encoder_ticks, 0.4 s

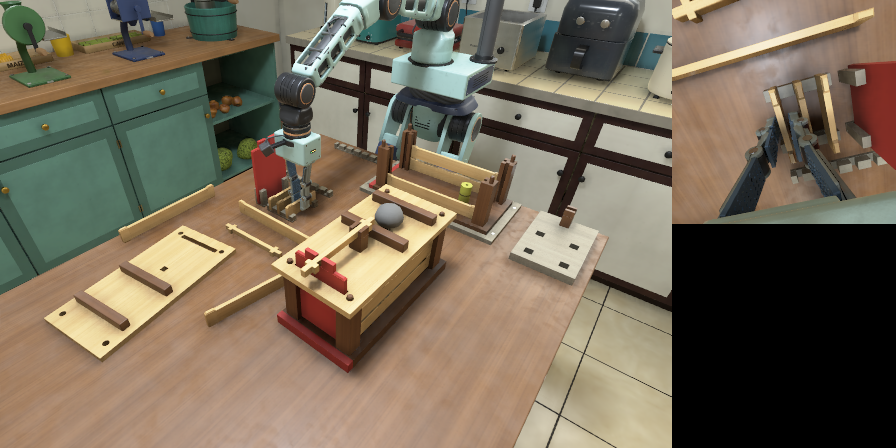R joints -3 72 0 46 0 61 3, 707 33 38, 0 0 -100, 0 -100 0, 17. Torso joints 393. Base. Camera 1339 662 625, -62 -50 -60, -63 77 0
2014,2870,2045,2575,2048,2744,2082,17,393,0,0,2048

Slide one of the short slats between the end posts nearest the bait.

2014,2869,2045,2577,2048,2743,2082,0,393,0,0,2048
